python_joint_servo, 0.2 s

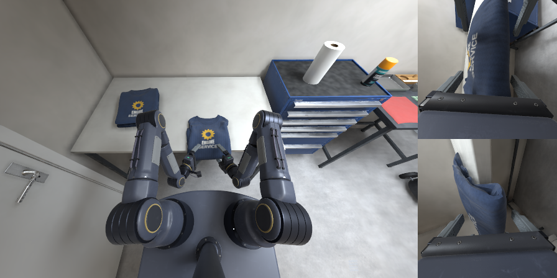R joints 4 86 -8 123 -27 -93 -107, 431 -60 819, 84 46 -31, -34 0 -94, 110. L joints 4 86 -8 123 -26 -93 -106, 431 61 819, 84 -46 -31, -34 0 -94, 110. Torso joints 587. Base. Head 0 57. Camera 43 0 1587, 54 0 -84, 0 -100 0
right.servo_j([0.076, 1.507, -0.132, 2.143, -0.466, -1.626, -1.862])
right.gripper.move(0.110)
left.servo_j([0.067, 1.504, -0.141, 2.145, -0.461, -1.628, -1.849])
left.gripper.move(0.110)
torso.move(0.587)
base.move(0.000, 0.000, 0.000)
head.move(0.000, 0.999)

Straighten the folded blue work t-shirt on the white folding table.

right.servo_j([0.075, 1.503, -0.131, 2.147, -0.464, -1.624, -1.862])
left.servo_j([0.066, 1.501, -0.140, 2.149, -0.460, -1.628, -1.849])
